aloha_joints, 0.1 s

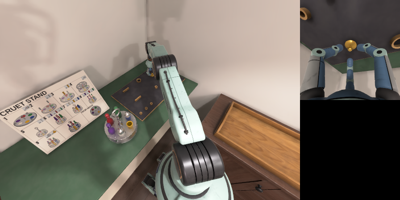R joints 39 66 37 1 59 -71, 549 -486 859, 11 -18 -98, 84 53 -1, 42, tips 0 -29 147, 25 14 147, -25 15 146. Torso joints 261. Base. Camera 22 153 1504, 41 -47 -78, -76 -65 0
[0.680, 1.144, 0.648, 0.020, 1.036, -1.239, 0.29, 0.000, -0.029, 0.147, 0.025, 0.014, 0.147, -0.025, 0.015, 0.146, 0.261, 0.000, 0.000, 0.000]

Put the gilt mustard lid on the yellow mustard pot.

[0.680, 1.184, 0.614, 0.020, 1.028, -1.239, 0.23, 0.000, -0.024, 0.147, 0.020, 0.012, 0.147, -0.022, 0.013, 0.146, 0.261, 0.000, 0.000, 0.000]
